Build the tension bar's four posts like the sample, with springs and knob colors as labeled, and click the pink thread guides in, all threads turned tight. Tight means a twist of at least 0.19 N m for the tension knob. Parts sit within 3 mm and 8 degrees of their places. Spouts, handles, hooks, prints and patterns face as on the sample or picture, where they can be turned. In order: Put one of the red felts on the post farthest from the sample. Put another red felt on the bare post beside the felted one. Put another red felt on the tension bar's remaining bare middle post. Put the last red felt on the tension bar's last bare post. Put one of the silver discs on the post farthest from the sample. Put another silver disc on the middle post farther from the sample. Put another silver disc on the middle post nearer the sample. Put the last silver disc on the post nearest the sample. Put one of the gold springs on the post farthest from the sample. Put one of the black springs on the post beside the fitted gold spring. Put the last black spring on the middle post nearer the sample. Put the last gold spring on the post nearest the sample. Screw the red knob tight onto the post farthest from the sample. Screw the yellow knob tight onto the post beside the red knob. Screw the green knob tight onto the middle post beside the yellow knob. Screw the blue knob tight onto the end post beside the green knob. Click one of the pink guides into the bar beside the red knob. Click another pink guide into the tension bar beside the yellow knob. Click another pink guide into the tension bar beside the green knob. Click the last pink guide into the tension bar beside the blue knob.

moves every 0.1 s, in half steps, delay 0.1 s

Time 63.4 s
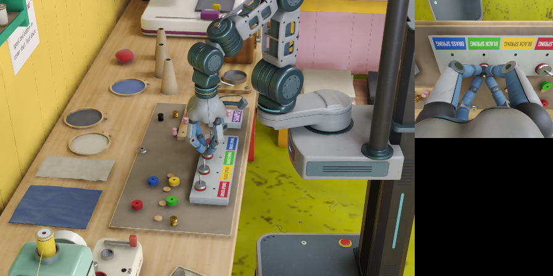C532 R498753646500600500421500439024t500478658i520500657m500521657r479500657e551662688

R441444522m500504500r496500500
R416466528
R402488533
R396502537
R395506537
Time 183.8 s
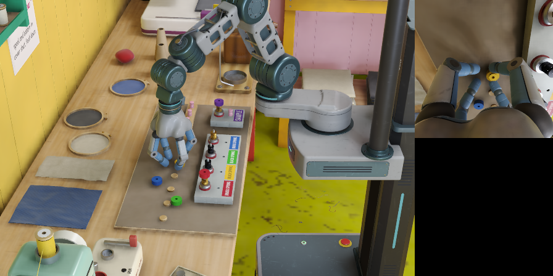C532 R474767645500600500550500413034t500477655i527500656m500530657r480500653e524669686

hold
Rm500489496
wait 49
Rt500496502i497500499m500496499r493500503
Rr494500503
hold
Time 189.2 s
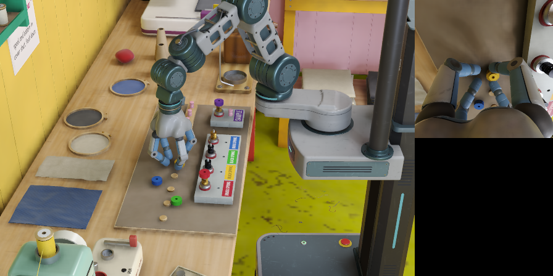C532 R474767645500600500550500413035t500476655i528500657m500530657r478500654e524669686

Rm500495498
Rr499500500
hold
hold
hold
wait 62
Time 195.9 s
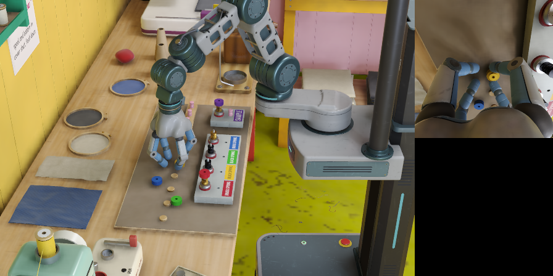C532 R474767645500600500550500413037t500474656i529500657m500530657r474500656e524669686

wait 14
R499486496501500503500
R501470490502500507500
R501454475504500516500
R500448460507500525500
R498446445510500530500
